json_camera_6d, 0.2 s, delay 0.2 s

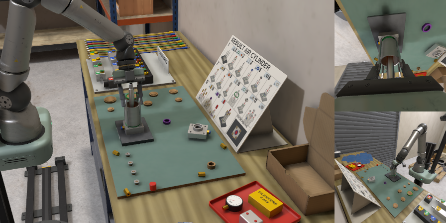R -128 -32 1421, 13 99 4, 96 -14 23, 54. Base. Camera 1667, -1 -87 -49
{"arm": {"position": [-0.128, -0.032, 1.421], "rotation": [-0.230, -0.005, 0.973, 0.964, -0.138, 0.227], "gripper": 0.054}, "base": [0.000, 0.000, 0.000]}

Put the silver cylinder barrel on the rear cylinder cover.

{"arm": {"position": [-0.128, -0.032, 1.422], "rotation": [-0.229, -0.007, 0.973, 0.964, -0.138, 0.226], "gripper": 0.065}, "base": [0.000, 0.000, 0.000]}
